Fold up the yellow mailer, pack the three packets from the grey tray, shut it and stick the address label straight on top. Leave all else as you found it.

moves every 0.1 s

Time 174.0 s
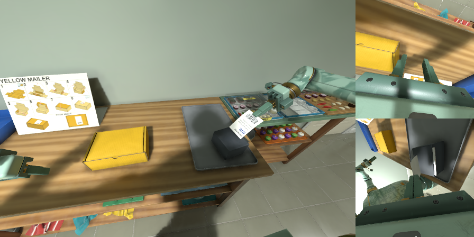C542 R580581351428564473560577523000e624535294 L392591293493594534402500480040e366539209 E487542

R500499500
hold
R496500499500501499500 L501499502500502500494
R479500498499507496500 L504499513498512500500
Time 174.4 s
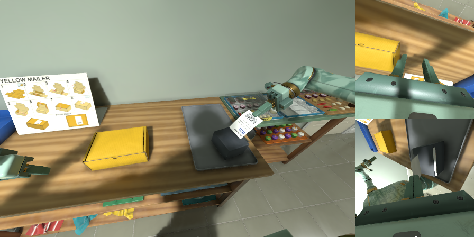C542 R579581351428564473560577523000e624535294 L392591294493594534402500481040e366539209 E487542

R459500497498513492500e507496490 L507498525496524501488
R449500497498516490500 L509498532495530501500
R447500497498517490500 L510497533495531501495
R447500496498518491500 L510498532496531501500
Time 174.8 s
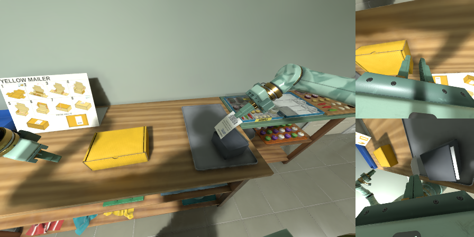C542 R558582349434574487574567505000e626534291 L396591307506596526403499525023e366542224 E487542

R447500496498518491500 L510497533496531501494
R447499496498518492500 L510497533496530501500
R447500497499518493500e486489518 L510497533495531501494
R447500497500518494500e483485520 L510498532495531501500
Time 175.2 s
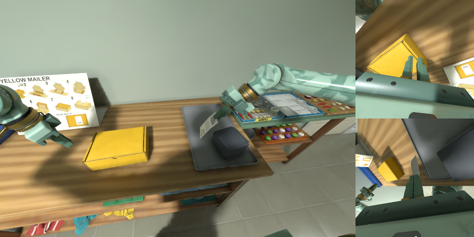C542 R536581347442581501580557484000e622531296 L400589321514598514424502565011e369543242 E487542

R447500496500519495500e476482524 L509498532496530501497
R447499496501519495500e471482526 L509497533496530501500
R447500495501519495500e462481529 L510497532496531501494
R447501496501519496500 L510499532496531501500
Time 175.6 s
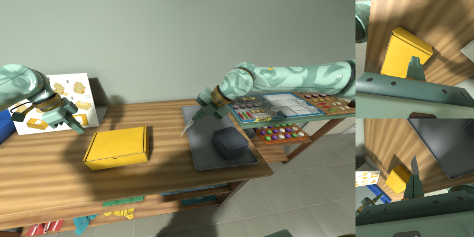C542 R514582345451586517577551463000e610523307 L404589335517598500459507591000e379544262 E487542

R447501497502519497500 L509499531496528501500
R447499496503519499500 L505498519498518501500
R448499495503520500500 L502499506
R448499495503520500500
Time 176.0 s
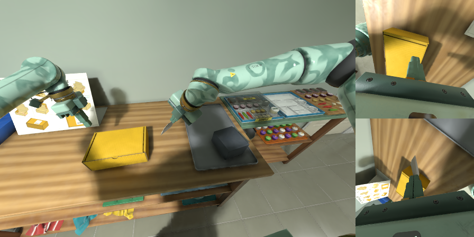C542 R495582343459586530567551447000e587517318 L405588342516598493480510597000e389543274 E487542

R447500495504519500500e434489515
R448501496504519500500e431490509
R449500496504519501500e430493504
R448500496505519502500
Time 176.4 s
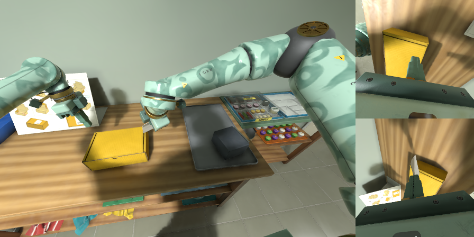C542 R470582341470583547548555432000e559514321 L405588342516599493479510597000e389543274 E487542

R448500496506518504500
R449501496507518504500
R449500496507518504500
R449500496507518504500
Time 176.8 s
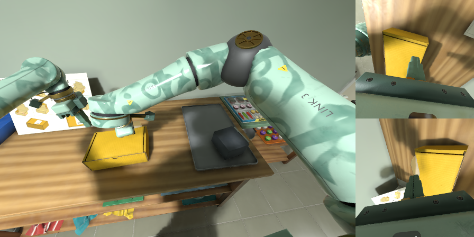C542 R448583339480577561526564428000e531516316 L405588342516599494479510597000e389543274 E487542

R452500497507517504500
R470500498504511503500
R489500499502504501500
hold
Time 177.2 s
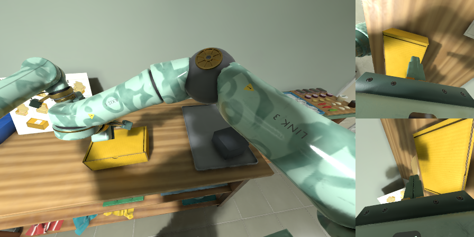C542 R438583338486573567515568428000e515520307 L405588342516599494479510597000e389543274 E487542

hold
hold
hold
R503503498
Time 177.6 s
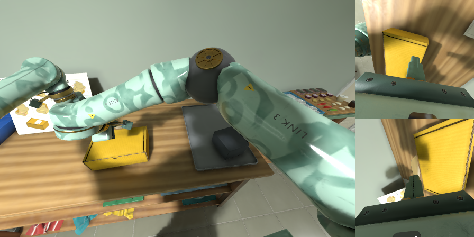C542 R438583338486573567515568429000e515520307 L405588342516599494479510597000e389543274 E487542

R505508495500499500500
R505515489e503511505
R504520485e501517505
R503521484e499517503
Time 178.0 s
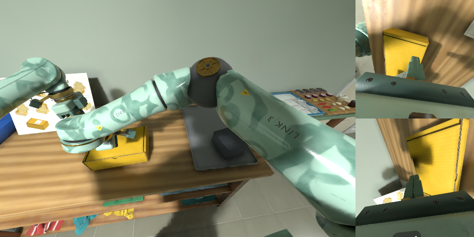C542 R440589335485573567516568429000e516524309 L405588342516599494479510597000e389544274 E487542

R503520486e499515502 L503501500
R503519488e499516502 L519509504
R502520489e499519502 L538519507
R502516492e499516501 L548524509500499500500
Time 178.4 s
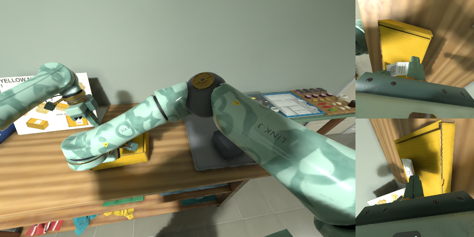C542 R441597329485573567516568429000e515531310 L413592344516599493479510597000e391546277 E487543

R501512495e500513501 L549524508
R501506496 L548525505500499500500
L544524503
L528515501
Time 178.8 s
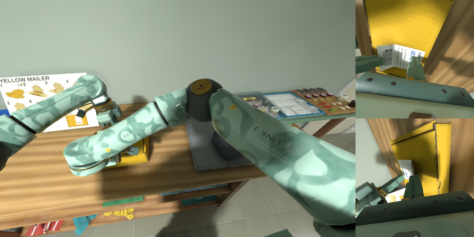C542 R441601328485573567516568429000e515534310 L434604347515599493478510597000e400551282 E487542

hold
L501500499
hold
hold
L500499500
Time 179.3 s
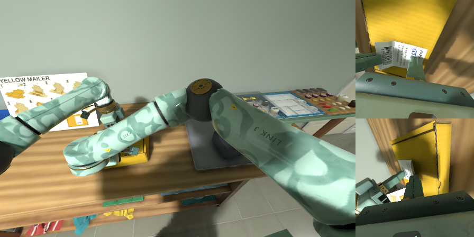C542 R441601328485573567516568429000e515534310 L435605347516599494478510597000e401552283 E487542

hold
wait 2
L500500499
L500503499
L500505500
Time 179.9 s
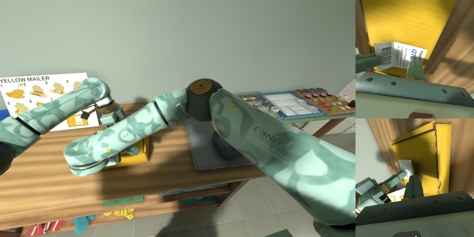C542 R441600328485573567516568429000e515534310 L435605347516599494478510597000e401553283 E487542

L500505500
L501505499
L500506499
L500499499
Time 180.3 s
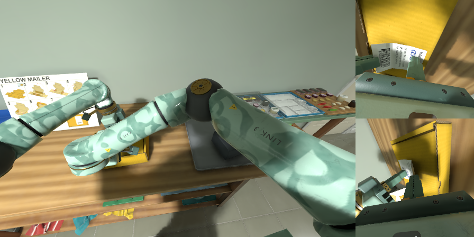C542 R441601328485573567516568429000e515534310 L435607347516599494478509597000e401554283 E487542

hold
hold
hold
hold
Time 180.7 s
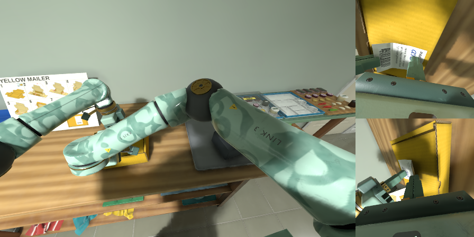C542 R441600328485573567516568429000e515534310 L435606347516599494478510597000e401553283 E487542

hold
L500500500
R500499499500500500516 L500501499
L500501499
hold
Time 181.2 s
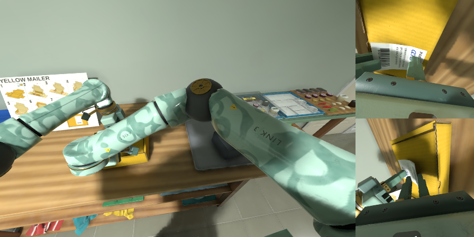C542 R441600328485573567516568429016e515534310 L435607347516599494478510597000e401554283 E487542

hold
R501500499
R502500491e500503500
R502500483e500505500
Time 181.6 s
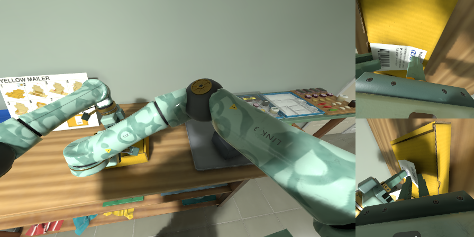C542 R441601327485573567516568429016e515535310 L435607347516599494478510597000e401554283 E487543

R503498478e498504499
R507496479499500500503e501500501
R522488487497497499500e519490512
R539481497495494498506
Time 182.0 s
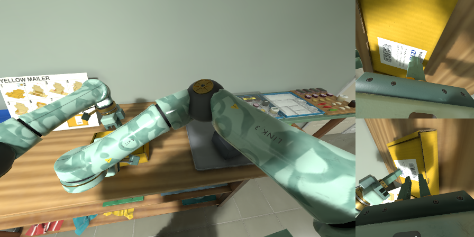C542 R446598319484574565517567428019e517534312 L435606347516599494478510597000e401554283 E487542

R549480507494493498500 L500497500
R550484514493493497500 L501494497
R549487521493493497500 L504495481
R548489524493493497505 L506499466
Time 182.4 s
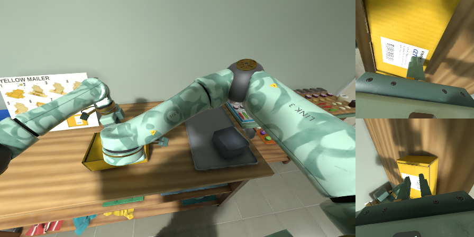C542 R466591324480580556527559424022e541528322 L436605344516599494478510597000e399553281 E487542

R548489525493493497500 L505503472
R548490525493493497503 L502505488
R548491526493493498500 L501502498
R544491525494494498500e555497494 L501496496
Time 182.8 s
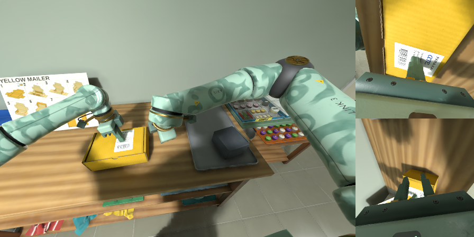C542 R485587335478586545538550422030e568528324 L437607337516599494478510597000e394554277 E487542

R528493515e532495494 L504494480
R510497505499499499500 L506498466
L504504472
L502507488
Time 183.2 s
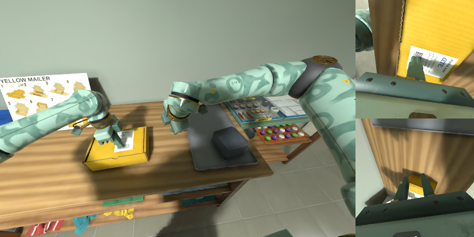C542 R492586340478588542541547422030e576528324 L439606328516599494478509597000e389554273 E487542

L501502499
L502495501
L511494502
L520498503
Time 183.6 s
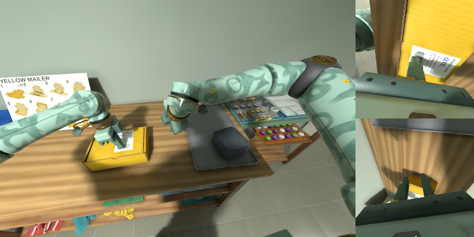C542 R492586340478588542541547422030e576527323 L441606328516599494478510597000e390554273 E487542

L517503503
L507505501
L501501499
L500495499
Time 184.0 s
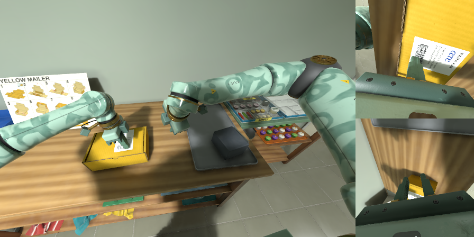C542 R492586340478588542541547422030e576527323 L445607329516599493478510597000e392555275 E487542

L500494500
hold
hold
hold
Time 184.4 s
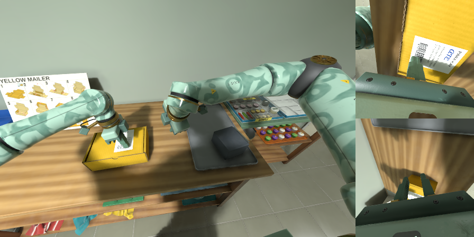C542 R492586340478588542541547422030e576527323 L445606329516599494478510597000e392554275 E487542

L496499518
L493499537
L491499547
L492500544
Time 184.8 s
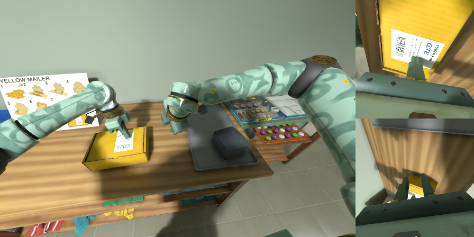C542 R492586340478588542541547422030e576527323 L442606343516598493478511597000e399553281 E487542

L495502528
L498504511
L499501501
L496495498
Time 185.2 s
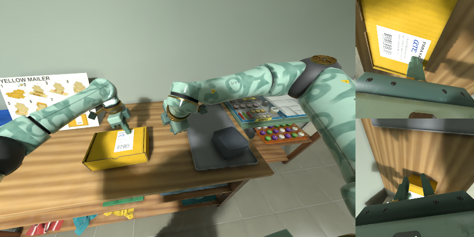C542 R492586340478588542541547422030e576527323 L441606348516599493478510597000e405553285 E487542

L478495495
L460498492
L467503493
L487505497
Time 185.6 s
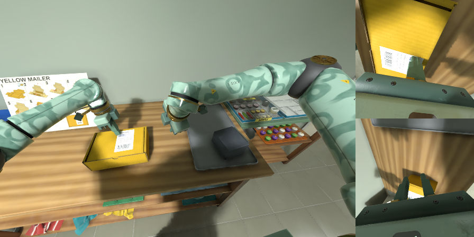C542 R492586340478588542541547422030e577527323 L429606346516599494478510597000e398553281 E487542

L500501499
L502495497
L504495481
L507499463
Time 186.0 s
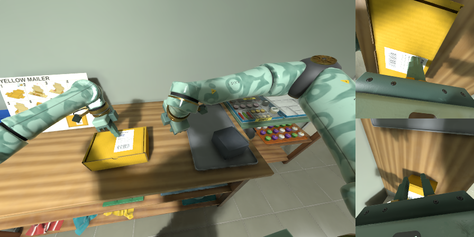C542 R492586340478588542541547422030e576527323 L430605341515599494478510597000e395553278 E487542

L509501453
L509501455
L506503471
L501503488499501500510
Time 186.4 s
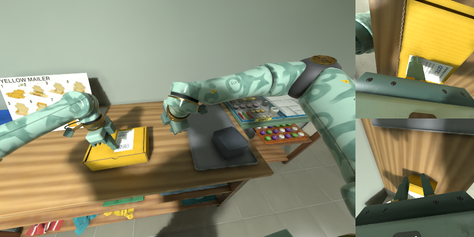C542 R492586340478588542541547422030e576527323 L433607326515599494478509597000e386554269 E487542

L492487496499501500506
L482468497499500500510
L469464495
L458471493500500500516
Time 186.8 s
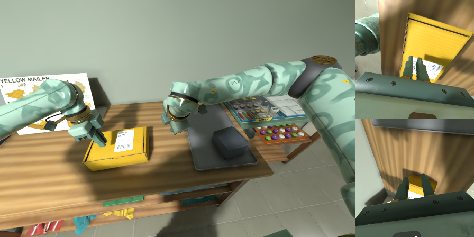C542 R492586340478588542541547422030e576527323 L424596325515599494478510597011e382549266 E487542

L451478493
L450479493500500500507
L451479493
L451478493500500500507
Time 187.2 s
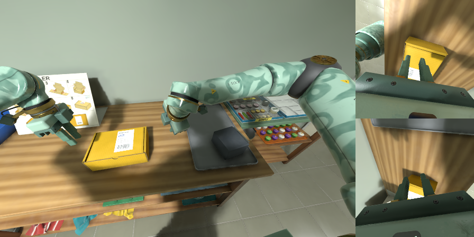C542 R492586340478588542541547422030e576527323 L403587321516599494478509597030e375543257 E487542

L451479493
L454480493
L471487495
L489495497
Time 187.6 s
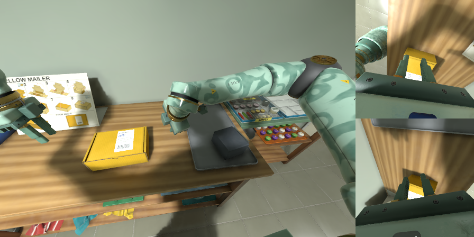C542 R492586340478588542541547422030e576527323 L388580319516598494478510597030e373540251 E487542

hold
hold
L501500500
hold
hold
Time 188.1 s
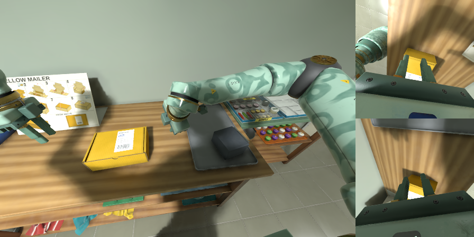C542 R492586340478588542541547422030e576527323 L388580319516599494478510597030e373540251 E487542

L501500501
hold
hold
hold
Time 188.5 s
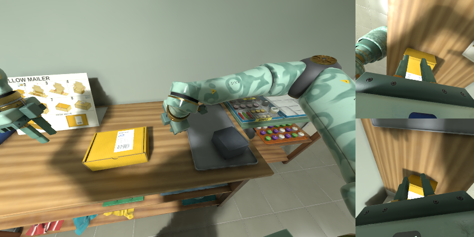C542 R492586340478588542541547422030e576527323 L388580319516599494478510597030e373540252 E487542

hold
hold
hold
hold
